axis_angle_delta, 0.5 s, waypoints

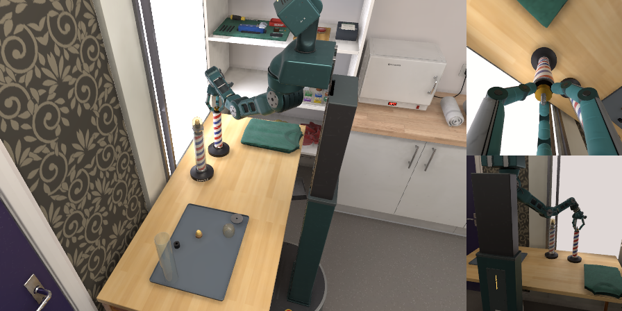R 500 -422 304, 0 0 -100, -20 98 0, 30, tips 0 -24 151, 20 11 151, -20 12 152. Base. Camera -56 1059 1271, 23 -73 -64, -96 -29 -1

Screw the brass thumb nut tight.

position: -0.1 -0.2 0.0; rotation: -0.02 0.00 1.00 24.6; gripper: 2.5; thumb: 0.0 0.1 0.0; index: -0.2 -0.1 0.0; middle: 0.3 -0.2 0.0
base: 0.0 0.0 0.0
